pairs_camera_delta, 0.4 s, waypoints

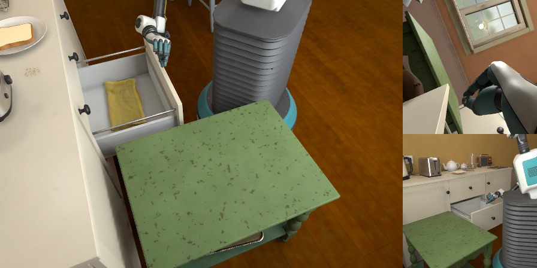R -153 -288 1170, 6 100 -6, 66 -8 -74, 0, tips 15 39 124, 17 51 125, 6 44 68, -10 41 60, -21 40 55. Camera 1383, 0 -60 -80

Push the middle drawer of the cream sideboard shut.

position x=+55 y=+11 z=+39 rotation rx=+3.4 ry=-3.9 rz=+21.2 grip=+1 thumb thumb_x=+1 thumb_y=+4 thumb_z=-1 index index_x=+0 index_y=-3 index_z=-1 middle middle_x=+0 middle_y=+0 middle_z=+1 ring ring_x=+0 ring_y=+0 ring_z=+0 little little_x=+0 little_y=+0 little_z=+0
